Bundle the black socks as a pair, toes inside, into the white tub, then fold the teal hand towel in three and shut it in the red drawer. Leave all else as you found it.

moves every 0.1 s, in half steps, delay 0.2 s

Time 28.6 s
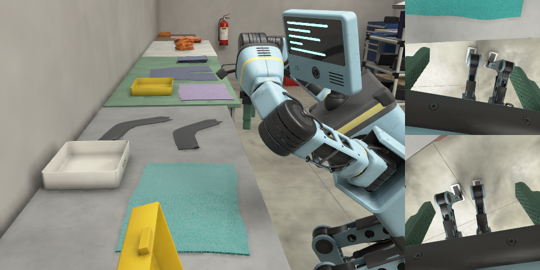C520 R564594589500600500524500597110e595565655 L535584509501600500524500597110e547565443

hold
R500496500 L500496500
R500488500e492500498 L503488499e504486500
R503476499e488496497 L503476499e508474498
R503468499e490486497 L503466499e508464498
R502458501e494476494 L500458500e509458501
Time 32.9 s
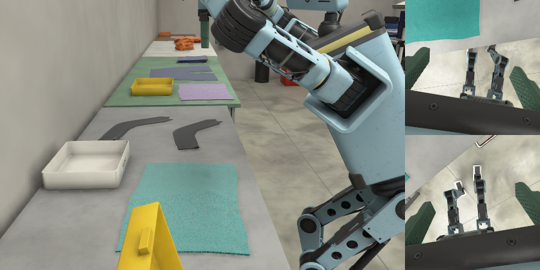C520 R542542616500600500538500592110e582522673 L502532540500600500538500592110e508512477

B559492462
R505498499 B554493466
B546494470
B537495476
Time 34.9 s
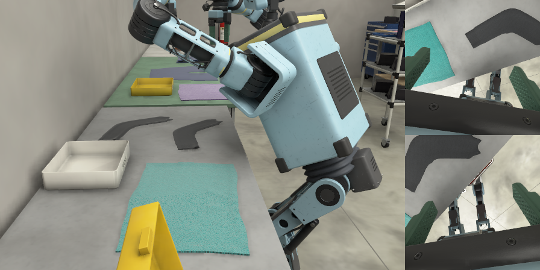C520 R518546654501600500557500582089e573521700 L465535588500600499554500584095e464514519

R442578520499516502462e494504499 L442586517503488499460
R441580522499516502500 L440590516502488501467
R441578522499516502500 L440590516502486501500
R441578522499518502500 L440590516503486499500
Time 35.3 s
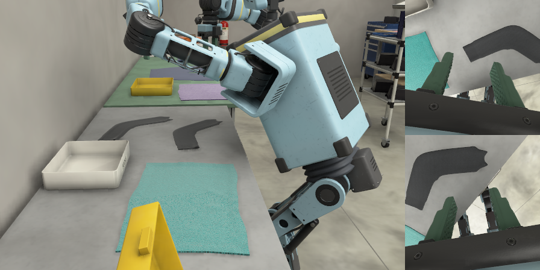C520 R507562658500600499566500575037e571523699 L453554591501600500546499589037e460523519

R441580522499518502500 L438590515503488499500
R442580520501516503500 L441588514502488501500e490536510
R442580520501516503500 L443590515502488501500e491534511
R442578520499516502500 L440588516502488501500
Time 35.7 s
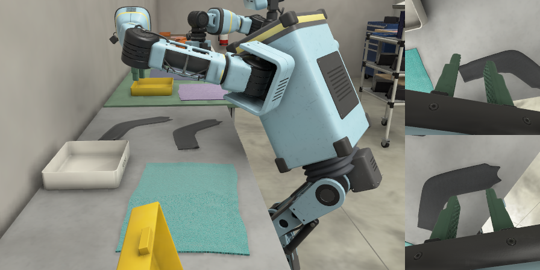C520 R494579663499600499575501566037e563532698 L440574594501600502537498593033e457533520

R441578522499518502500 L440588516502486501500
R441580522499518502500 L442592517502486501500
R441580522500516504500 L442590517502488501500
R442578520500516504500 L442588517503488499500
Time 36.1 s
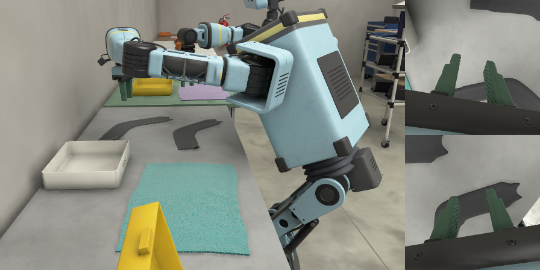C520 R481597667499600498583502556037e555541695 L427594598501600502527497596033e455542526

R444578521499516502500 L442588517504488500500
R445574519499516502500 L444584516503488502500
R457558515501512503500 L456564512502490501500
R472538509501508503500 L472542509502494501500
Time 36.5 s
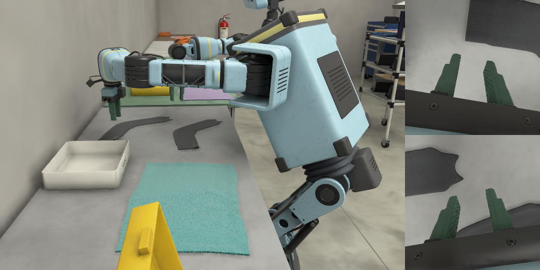C520 R469614672497600498589504545037e547551688 L414613601501600504518496598033e455552535

R486518504 L487518506
R496504500500502500500 L496506502
R500500500
hold
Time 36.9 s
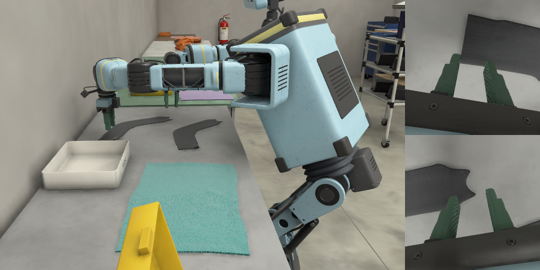C520 R465619673496600498591504542037e544555684 L410619602501600505516495599033e456555539

R498504499 L497504501
R488526493 L489526498
R477552487 L483550497498498499500
R480558491 L483558497
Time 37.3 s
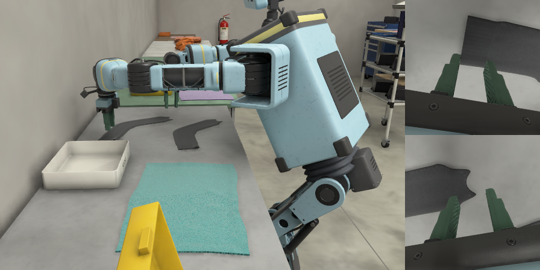C520 R464621672496600498591504542037e543556683 L409621602501600505516495599033e456557540

R490548497 L490546501
R498528499 L497526501
R501512498 L500512500
R498506499 L501508498
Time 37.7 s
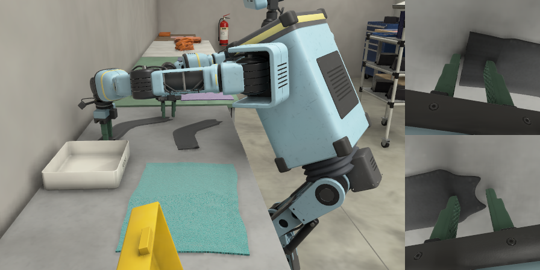C520 R462631671496600498591504542037e540562678 L407631602501600504515496599033e457562544

R498506499 L500506500
L500506500
hold
hold
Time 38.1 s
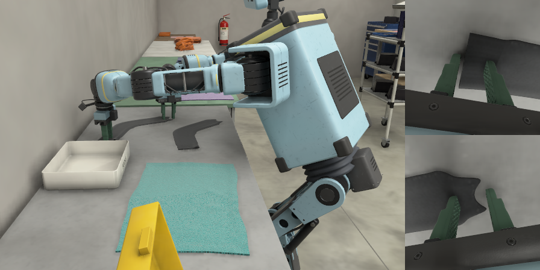C520 R462632671496600498591504542037e539563678 L407631602501600504515495599033e457562544

R500502500
R500504500
R499506502
hold
R500506500
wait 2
R500506500500500500492 L500506500500500500492
hold
L502506501500500500492
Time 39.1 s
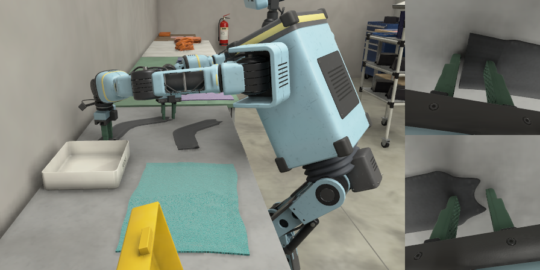C520 R462632671496600498591504542037e540563678 L407631602501600505515495599033e457562544

R500506500501500498492 L501506498498500499492
L499506497498502499492
R501508503500500500492 L499506497497500501492
L499508497
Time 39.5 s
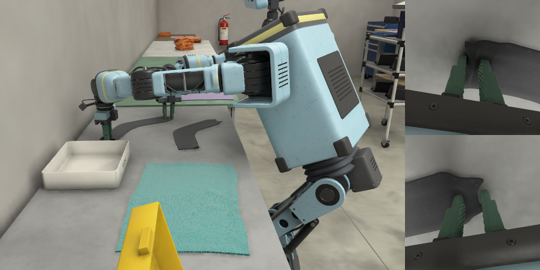C520 R461632671496600498591505542021e539563678 L407631602501600505515495599015e457562544

R502508501501500498494 L499508497500500500496
hold
R502508501501500498497 L499508497498500499497
hold
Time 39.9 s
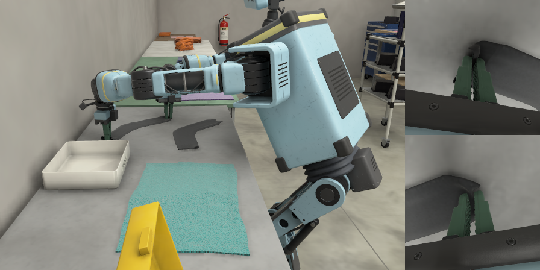C520 R461632671495600498591505542006e540563678 L407631602500600505515495599004e457562543

L500508500
hold
R501506503499500497497
hold
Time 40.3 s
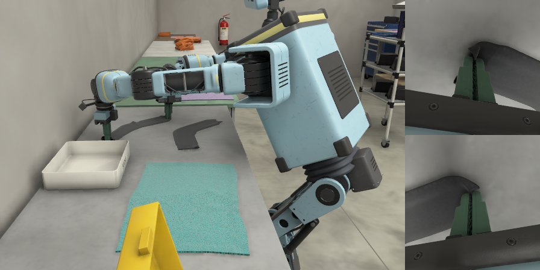C520 R461632671495600498591505542003e540563678 L407631602501600505515495599003e457562544

hold
R504492498 L506490501
R506472494 L514472504
R510448490501498498500 L527448502
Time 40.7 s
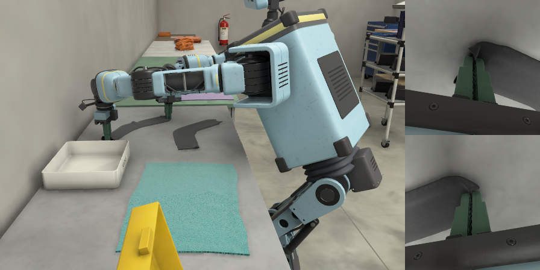C520 R461632671496600498591505542002e540563678 L407631602501600504515496599003e457562543

R520436489501496498500 L542436499500496500500
R532440493501492498500 L562440492498492499500
R540454498501486498500 L578452485498488499500
R547466499501484498500 L585464480498486499500
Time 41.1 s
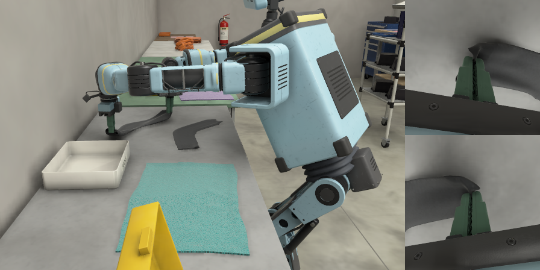C520 R465621669496600499590504544002e543556684 L414620602500600504513496599003e455555534

R550470501501486498500e535476539 L589472477498484496500
R554482499500486496500 L592482477498484496500
R556492500500484496500 L593492475497486498500
R557498498501486498500 L595496476498486499500e503488463
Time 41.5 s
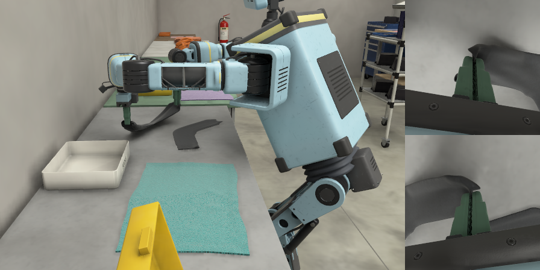C520 R475613669497600500585502553002e552552693 L433612598500600503502497600003e454551522

R558500499501486498500 L595500476498484499500
R559500497501486498500 L596500474497484498500
R553500496499486497500 L590502476497486498500
R540500498499490497500 L568500482498490499500
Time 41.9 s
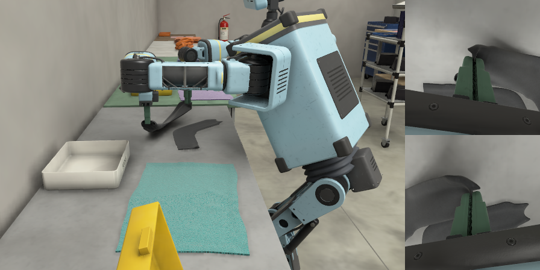C520 R488613668499600500578501563002e561551700 L454612592499600501491499600003e455549515

R528502500501494498500 L546500487499494497500
R514502499501496498500 L524502495499496497500
hold
L500500500
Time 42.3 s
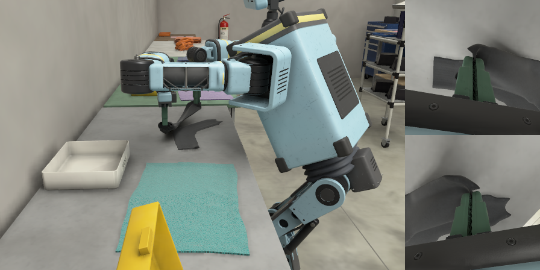C520 R496613668500600501574500568002e565551703 L467611589500600500485500599003e455550513

hold
hold
hold
hold
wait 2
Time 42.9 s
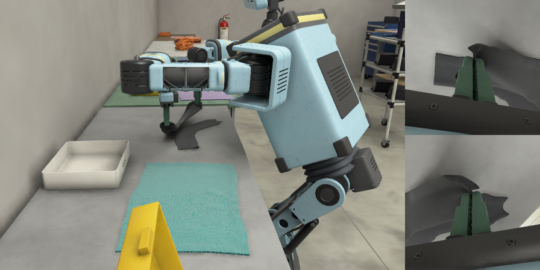C520 R496613668500600500573500568002e565551703 L468611589500600500484500599003e455550513

R514504496 L514506496
R528512491e517498510 L529512489
R547522483e528502516 L547522483
R559528478e534510517 L559530478e500508496
R558538480e532518516 L559540478500500500500
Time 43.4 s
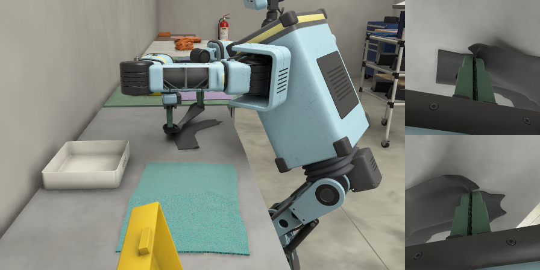C520 R502615666500600501573500568002e569551705 L473614587500600500484500599003e455551513

R549544482e526520510 L551544483
R541550484e520522509 L543548485
R532544488 L534544489
R526538492 L525538489
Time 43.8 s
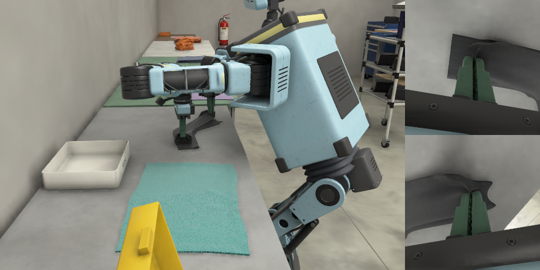C520 R513624662500600500573500568002e575555707 L485623583500600500484500599003e455555513

R515522495 L515522495
L508512498
R503504499
L500500500
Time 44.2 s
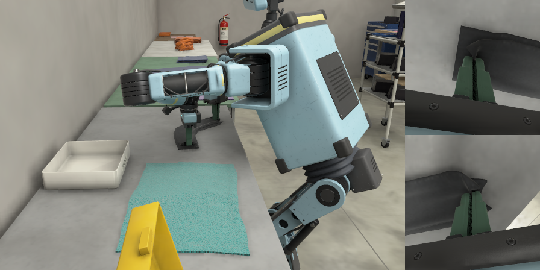C520 R517630660500600500573500568002e576558708 L489629581500600500484500599003e455559514

hold
R500500500500500500528 L500500500500500500527
hold
hold
hold
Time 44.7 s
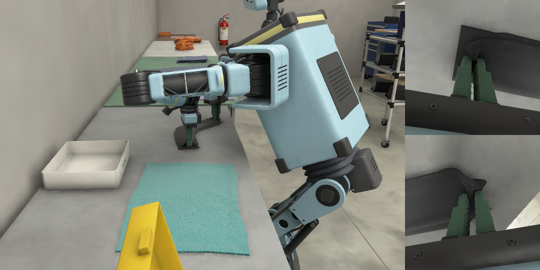C520 R517630660500600500573500568023e577558708 L489629581500600500484500599020e455559514

L499498497
R506494506499500502500 L502490489
R513486510496500502500 L502476480
R517472507493500508500 L498454471
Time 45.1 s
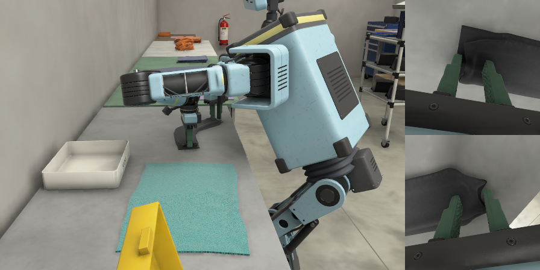C520 R518629661500600500573500568030e578558708 L489628580500600500484500599030e455559513

R517464503491500511500 L489436464e510462450
R511470502492500509500 L472436452e518458432
R503482499495500504500 L456448440
R499492497497500501500 L446456430
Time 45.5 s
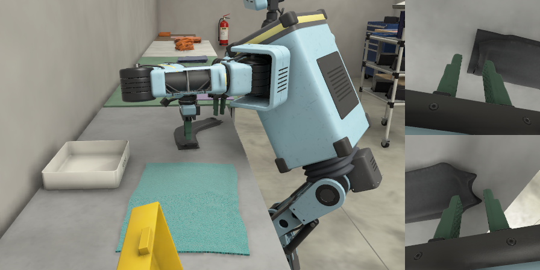C520 R521623662493600494573509568030e586556711 L486616572500600500484500599030e458551501

L443456426
L443458426
L446462430
L457470446
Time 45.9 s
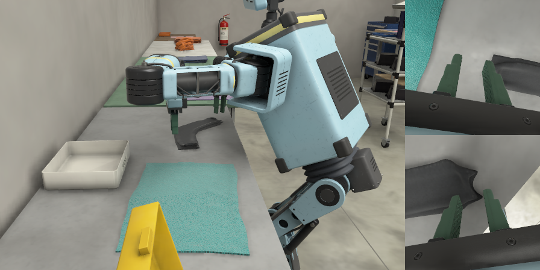C520 R521622662493599493573510568030e587556711 L474606556501600501484500599030e468549480

L473480463
L487490483
hold
L500500500499500502500
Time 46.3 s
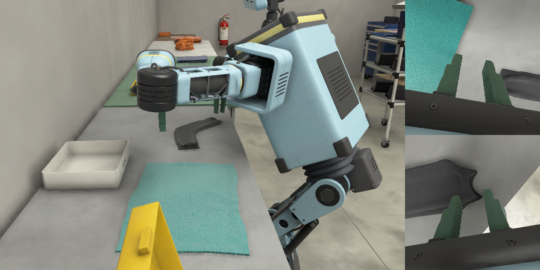C520 R521622662493600493573510568030e587556711 L468602548501600501484500599030e474549471

hold
R499502497500500500515
R490522490
R481542480
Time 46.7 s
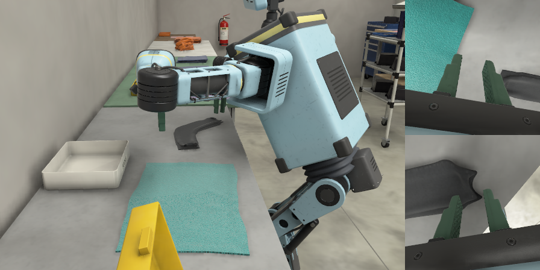C520 R521622661493600493573510568038e586556711 L468602548500600500484500599030e474549471

R482548483
R491540492
R499526497 L500500500
R501512498
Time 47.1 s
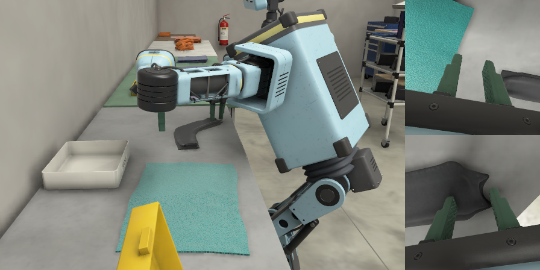C520 R518631658493600493573510568045e581561709 L468602548500600500484500599030e474549471

hold
R501508498
hold
hold
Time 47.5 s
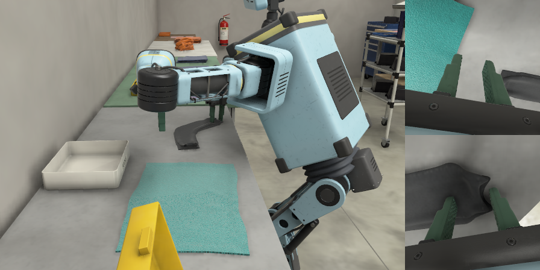C520 R518631658493600494573509568045e581561709 L468602548500600500484500599030e474549472

R501508498499500502492
R501506498
R499504497498500503492
R499504497499500502492
R500504500498500499492
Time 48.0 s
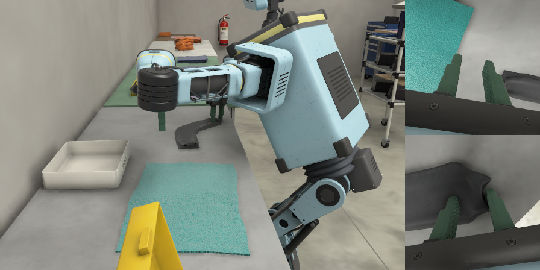C520 R518631658493600494573509568034e581561709 L468602548500600500484500599030e474549471

R500504500498500499492
R500504500500500500492
R502506501500500500492
R502506501500500500492
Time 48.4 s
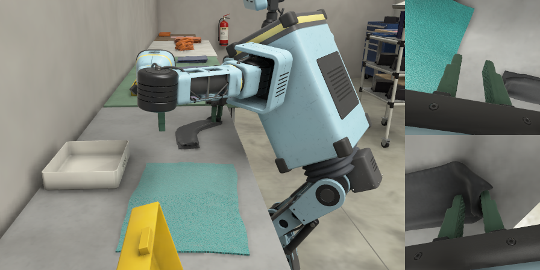C520 R517631658492599493573510568018e581561709 L468602548500600500484500599030e474549471

hold
R503506502501500498495
hold
R503506502501500498497
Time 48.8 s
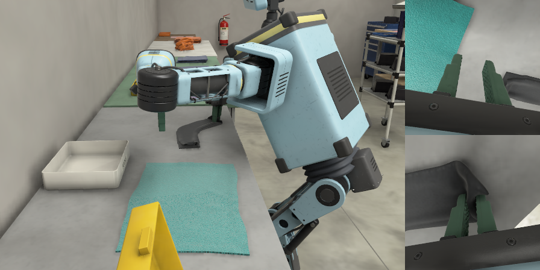C520 R517631658492599493573511568007e582561709 L468602548500600500484500599030e474549471

hold
R502506501500500500497
hold
hold
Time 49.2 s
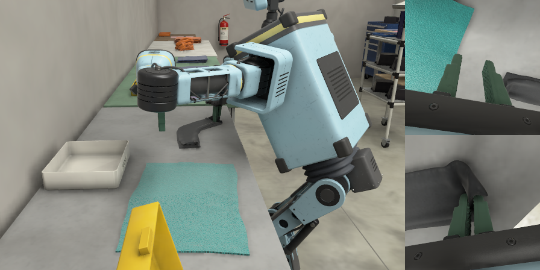C520 R517631658492599493573511568006e582561709 L468602548500600500484500599030e474549471

R501492498504500493500
R497474494510500487500
R480452482515500481500
R467438469520500477500
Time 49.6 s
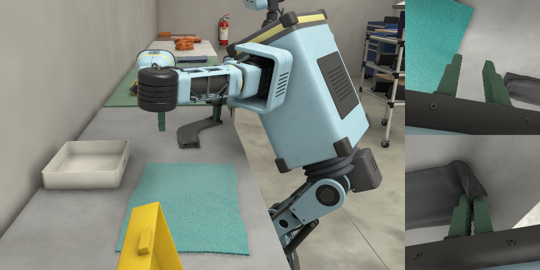C520 R518630658495600495573507568006e578560708 L468602548500600500484500599030e474549472

R453444454524500475500
R443466447525500473500e376466415
R440496445525500473500
R442522448524500475500
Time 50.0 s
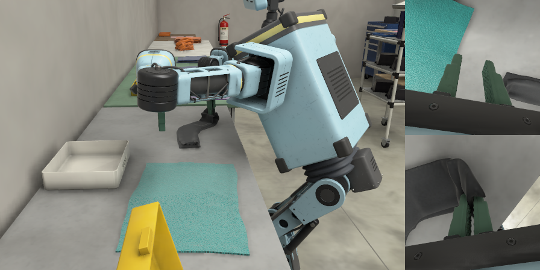C520 R509619650512599511572484567006e554552695 L468602548500600500484500599030e474549472

R457542459523500476500
R472550472518500480500
R485544487512498486500
R492530493509498492500
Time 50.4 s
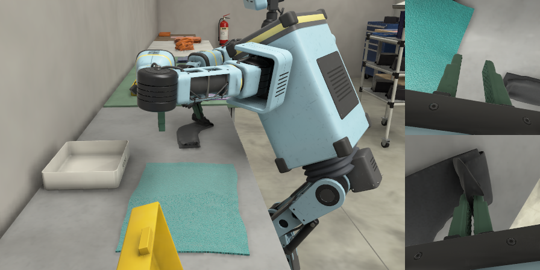C520 R498624640531591528567458561005e536557674 L468602548500600500484500599030e474549472

R497514498
hold
hold
hold
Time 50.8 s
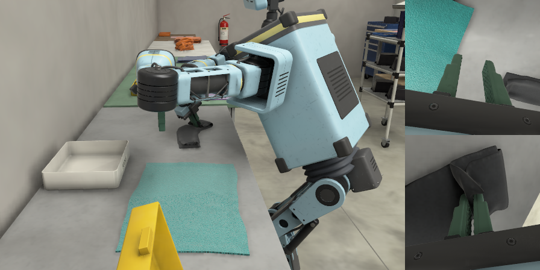C520 R497629639536587533564451559005e534559669 L468602548500600500484500599030e474549471

hold
R500502500
R500504500
hold
hold
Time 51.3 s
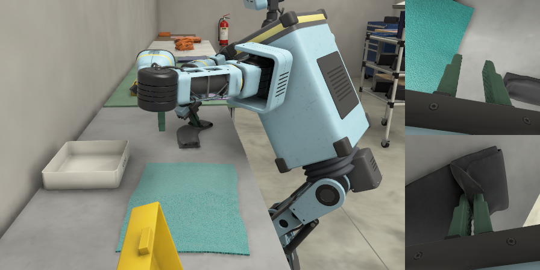C520 R497630639536587533564452559005e534560669 L468602548500600500484500599030e474549471

R500502500500500500519
hold
hold
hold
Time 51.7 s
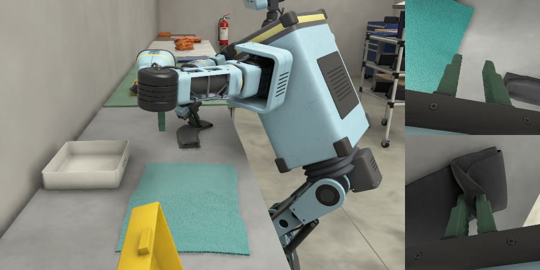C520 R497629639536587533564451559023e534559669 L468602548500600500484500599030e474549471

R498508499
R490502490
R480494479e485482470
R475472476e484462468
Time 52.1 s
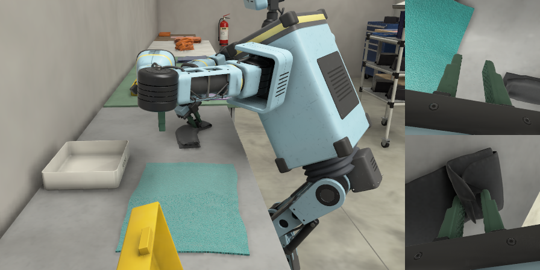C520 R496629638536587533564451559024e533559668 L468602548500600500484500599030e474549471

R475450479498500503500e486456476
R492450491493500508500e505466512
R509462508488500514500e523474548
R520486521483500518500e540486574
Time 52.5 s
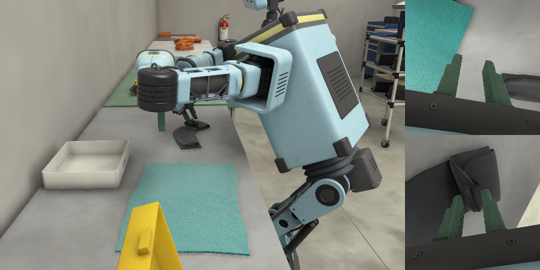C520 R492620634533589531565454560024e531551665 L468602548500600500484500599030e474549471

R524502526478500522500e548492581
R527508525477500524500e558502584
R525504524477500524500e564516581
R527506525477500524500
